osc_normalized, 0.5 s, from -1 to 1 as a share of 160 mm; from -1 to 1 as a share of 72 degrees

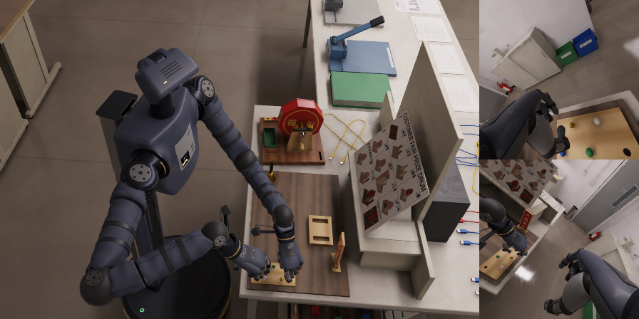R 449 -293 323, 0 0 -100, 97 25 0, 46, tips 15 5 125, 15 88 125, 6 44 74, -10 40 66, -21 39 59. L 524 -120 67, 1 0 -100, -57 82 0, 13, tips 18 -27 106, 17 -67 108, 7 -44 74, -10 -40 66, -22 -39 59. Base. Camera 620 -975 1535, -21 66 -73, 95 32 2

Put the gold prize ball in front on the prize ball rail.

[0.000, 0.000, 0.000, 0.000, 0.000, 0.000, 0.04, 0.000, 0.000, 0.000, 0.000, 0.000, 0.000, 0.000, 0.000, 0.000, 0.000, 0.000, 0.000, 0.000, 0.000, 0.000, -0.018, -0.006, -0.268, 0.002, 0.008, 0.000, 0.72, 0.000, 0.000, 0.000, 0.000, 0.000, 0.000, 0.000, 0.000, 0.000, 0.000, 0.000, 0.000, 0.000, 0.000, 0.000, 0.000, 0.000, 0.000]
